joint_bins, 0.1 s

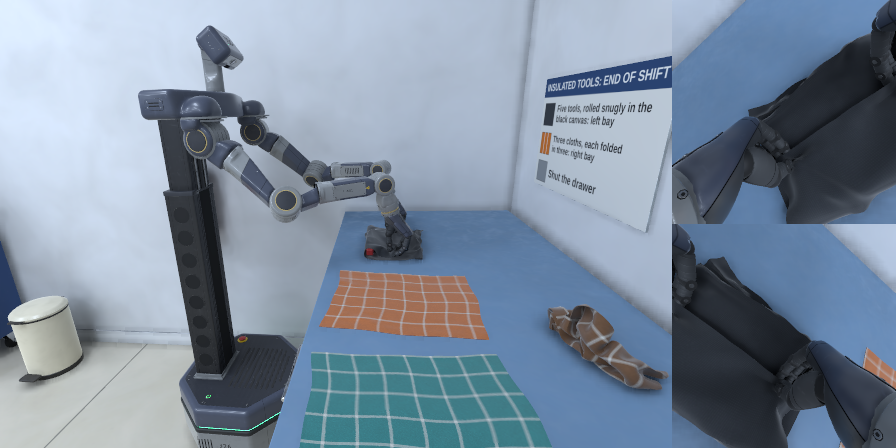R joints 7 54 -38 47 30 -76 18, 625 -99 838, -35 7 -93, 94 8 -34, 0, tips 15 43 123, 21 57 125, 4 57 125, -13 56 121, -28 58 110. L joints 9 55 -43 48 33 -76 20, 623 104 839, -35 -7 -94, -94 7 34, 0, tips 15 -42 122, 21 -56 125, 4 -57 125, -13 -55 121, -28 -57 109. Torso joints 602. Base. Camera 587 -1226 1282, -12 95 -30, 99 12 -4

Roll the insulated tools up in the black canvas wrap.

127 129 128 126 128 128 128 51 128 125 128 128 129 128 128 129 128 128 129 128 128 129 128 127 129 128 126 128 129 128 49 128 130 128 128 127 128 128 127 128 128 125 128 128 127 128 128 128 128 128
